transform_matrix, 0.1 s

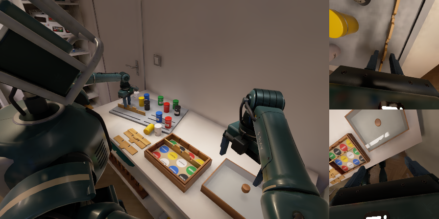R 475 -249 1117, 0 0 -100, 0 -100 0, 110. L 391 602 903, 0 -1 -100, -84 -54 0, 32. Base. Camera 127 -414 1500, 42 74 -53, 88 -48 2
right matrix: 1.000 0.000 0.000 0.475 0.000 -1.000 0.001 -0.249 0.000 -0.001 -1.000 1.117; gripper: 0.110
left matrix: 0.539 -0.842 0.002 0.391 -0.842 -0.539 -0.011 0.602 0.010 0.004 -1.000 0.903; gripper: 0.032
base: 0.000 0.000 0.000

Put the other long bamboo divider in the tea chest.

left matrix: 0.540 -0.842 -0.003 0.391 -0.842 -0.540 0.002 0.602 -0.003 0.001 -1.000 0.885; gripper: 0.000
